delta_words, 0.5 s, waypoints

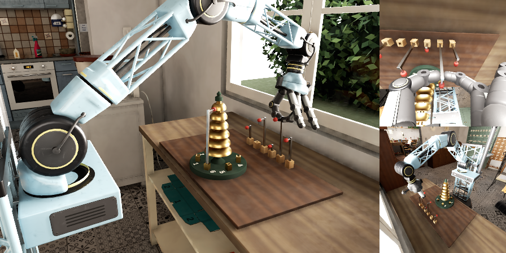R 334 346 1020, -22 96 -18, 41 -8 -91, 3, tips 0 -16 159, 30 124 157, 0 11 161, -30 121 160. Base. Camera 529, -1 33 94, 100 2 0

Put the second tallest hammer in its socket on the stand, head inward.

R left 1 up 22 near 1 tipaway 0 close 3t500508495i500487510m500486491r500488509 B500500500
